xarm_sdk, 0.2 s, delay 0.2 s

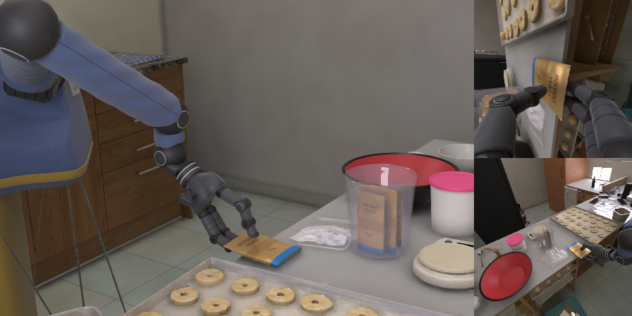R 562 -649 840, 58 -52 -63, -47 42 -78, 21, tips 0 -23 177, 15 21 178, -15 20 178. Camera 400 -2109 1473, 10 95 -29, 99 -12 -5
arm.set_servo_cartesian([562.5, -649.0, 840.1, -128.9, -0.2, -131.9])
arm.set_gripper_position(115)
arm.move_thumb(0.0, -22.7, 176.7)
arm.move_index(15.2, 20.8, 178.3)
arm.move_middle(-15.2, 20.1, 178.2)

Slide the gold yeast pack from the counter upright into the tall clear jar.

arm.set_servo_cartesian([558.4, -646.3, 840.2, -125.0, -0.3, -131.8])
arm.set_gripper_position(29)
arm.move_thumb(0.0, -14.6, 176.7)
arm.move_index(15.2, 11.8, 178.4)
arm.move_middle(-15.2, 11.8, 178.3)
